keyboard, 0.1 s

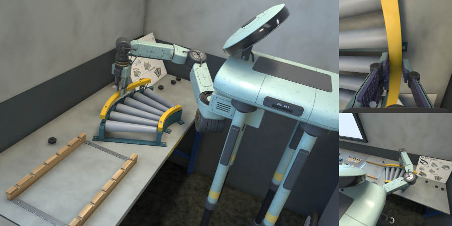R -152 753 1371, 1 100 1, -92 1 40, 23. Base. Camera 1668, 7 53 85, 99 -14 0

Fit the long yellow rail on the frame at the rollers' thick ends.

> f1 x11
